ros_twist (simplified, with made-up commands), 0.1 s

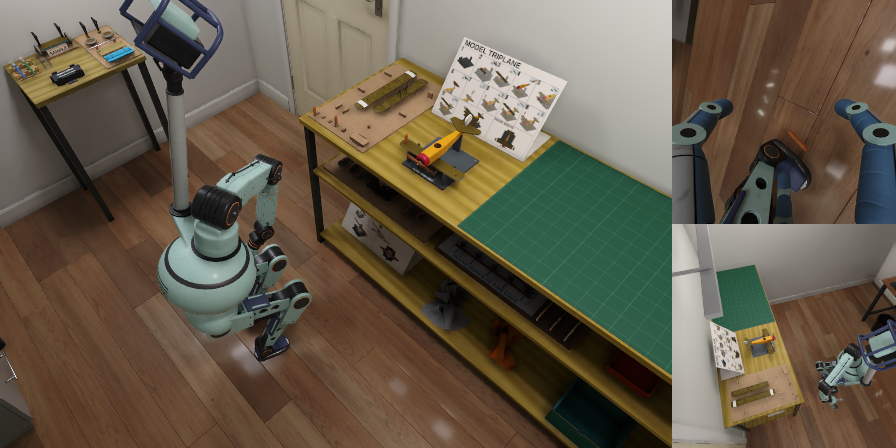R 17 252 181, -65 1 -76, 76 0 -65, 125, tips 0 -71 147, 61 35 147, -61 36 147. Base. Camera -165 -1114 2016, 29 57 -77, 86 -50 -4

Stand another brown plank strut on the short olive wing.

twist: {linear: {x: -0.008, y: -0.020, z: -0.012}, angular: {x: 0.08, y: -0.15, z: 0.32}}
gripper: {position: 0.109}
thumb: {thumb_x: 0.000, thumb_y: 0.016, thumb_z: 0.006}
index: {index_x: -0.029, index_y: -0.027, index_z: 0.006}
middle: {middle_x: 0.040, middle_y: -0.017, middle_z: 0.006}
cmd_vel: {linear: {x: 0.000, y: 0.000}, angular: {z: 0.00}}
